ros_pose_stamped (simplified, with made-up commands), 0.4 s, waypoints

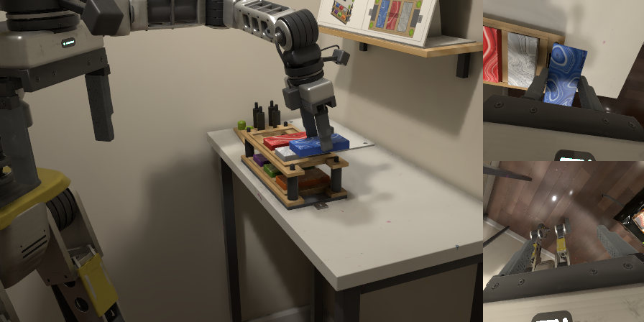R 348 -205 295, 0 0 -100, 0 -100 0, 110. L 486 302 142, 16 12 -98, 63 -78 1, 51. Base. Camera 701 -591 465, -36 86 -37, 93 37 -5
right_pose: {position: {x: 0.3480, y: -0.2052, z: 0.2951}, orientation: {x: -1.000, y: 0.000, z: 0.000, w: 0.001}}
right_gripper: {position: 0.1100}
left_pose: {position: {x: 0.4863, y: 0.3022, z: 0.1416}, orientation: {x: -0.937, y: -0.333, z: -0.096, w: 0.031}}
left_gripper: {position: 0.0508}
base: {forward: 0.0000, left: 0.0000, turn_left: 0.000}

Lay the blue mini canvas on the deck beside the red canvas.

right_pose: {position: {x: 0.3479, y: -0.2051, z: 0.2952}, orientation: {x: -1.000, y: 0.000, z: 0.000, w: 0.001}}
left_pose: {position: {x: 0.3913, y: 0.4167, z: 0.1404}, orientation: {x: -0.936, y: -0.338, z: -0.096, w: 0.032}}
left_gripper: {position: 0.0409}
